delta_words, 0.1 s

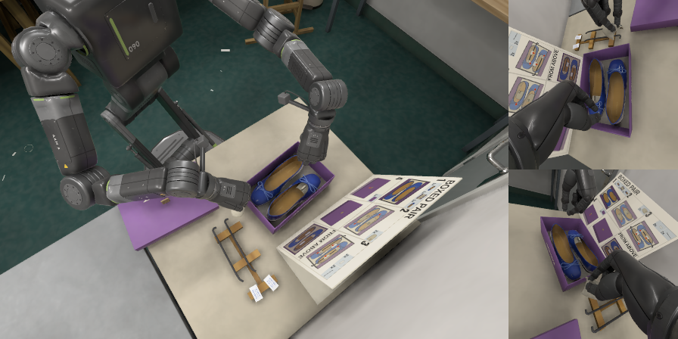R -35 766 274, 5 98 17, 99 -3 -15, 0, tips 15 37 124, 16 54 126, 6 44 68, -10 41 61, -21 40 55. L 158 750 401, 8 96 27, 24 -28 93, 0, tips 15 -37 124, 16 -56 126, 6 -43 74, -10 -40 66, -21 -39 59. Base. Camera 902, 1 91 42, 100 -1 0

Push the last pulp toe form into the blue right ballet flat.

R right 46 up 1 away 33 cw 16t501505499i501494498m500500500r500500500l500499500 L left 3 down 8 away 13 tipnear 3 cw 14 tipright 3t500500500i500500500m500499500r500500500l501500500 B500500500
